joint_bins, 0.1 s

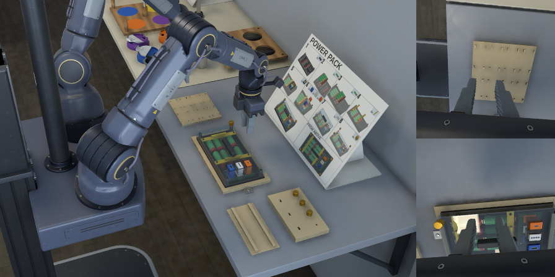R joints -31 56 -14 79 -9 54 29, 524 -15 98, 0 0 -100, -1 -100 0, 28. L joints -9 25 -19 112 -18 42 94, 414 266 117, 0 0 -100, 100 -2 0, 28. Torso joints 527. Base. Camera -120 -1261 1169, 30 72 -63, 93 -37 2

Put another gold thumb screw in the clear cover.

138 123 127 132 126 125 118 64 128 128 128 128 128 128 128 64 128 128 128 128
